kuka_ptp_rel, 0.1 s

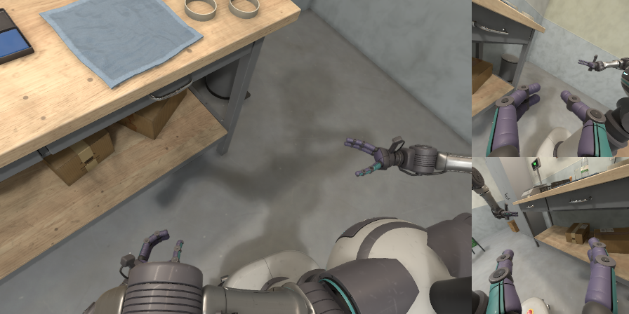R joints 128 80 21 130 30 -28 -41, 280 -127 831, 35 93 -11, 91 -37 -18, 83, tips 0 -50 96, 8 49 97, -8 49 97. L joints 144 50 -55 102 58 -100 -56, 225 343 831, 57 -82 -11, -74 -57 35, 24, tips 0 18 96, 8 -17 96, -8 -17 96. Torso joints 164. Camera 98 375 1434, 38 -31 -87, -35 -92 18

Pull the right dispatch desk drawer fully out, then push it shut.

R: PTP_REL {A1 -0.06, A2 -0.04, A3 0.03, A4 -0.04, A5 0.07, A6 -0.04, A7 -0.06}
L: PTP_REL {A1 -1.96, A2 0.00, A3 3.67, A4 -0.59, A5 2.43, A6 1.77, A7 -0.14}
L: GRIP(23.9)
